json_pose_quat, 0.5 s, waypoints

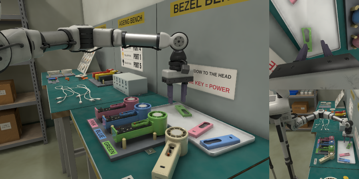R 794 -173 60, -1 0 -100, -87 50 1, 46. Base. Camera 182 -522 290, 70 66 -26, 68 -73 -4
{"arm": {"position": [0.794, -0.173, 0.060], "rotation": [0.006, 0.500, -0.866, -0.003], "gripper": 0.046}, "base": [0.000, 0.000, 0.000]}

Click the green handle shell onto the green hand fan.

{"arm": {"position": [0.816, -0.188, 0.048], "rotation": [0.004, 0.414, -0.910, 0.002]}}
